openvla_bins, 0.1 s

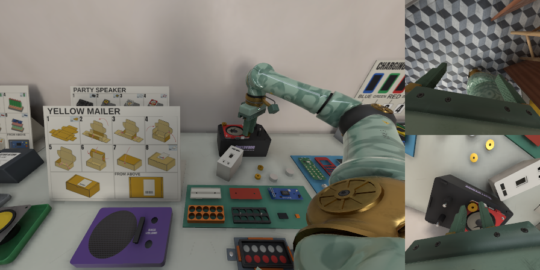R 187 -16 608, 0 82 57, -77 36 -53, 28. L -415 592 244, 0 83 56, 59 -45 67, 110. Base. Head -44 34. Camera 1267, 0 -83 -56

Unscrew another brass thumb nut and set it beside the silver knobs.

128 128 127 128 166 155 64 128 128 128 128 128 128 255 128 128 128 128 128
